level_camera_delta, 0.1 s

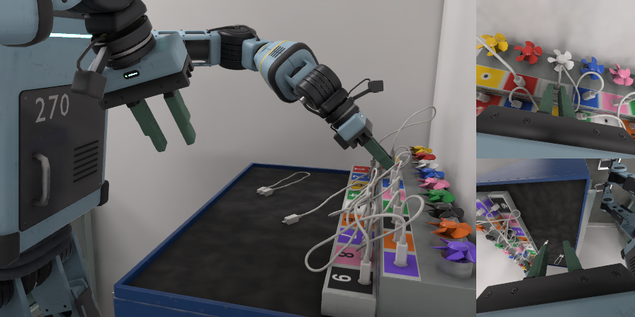R -82 112 569, 32 87 38, -95 27 18, 30. L 303 225 883, 68 71 -20, -29 1 -96, 11. Base. Camera 310, 0 24 97, 100 0 0

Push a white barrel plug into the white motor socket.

R500501500500500500500 L500499500500500500514 B500500500
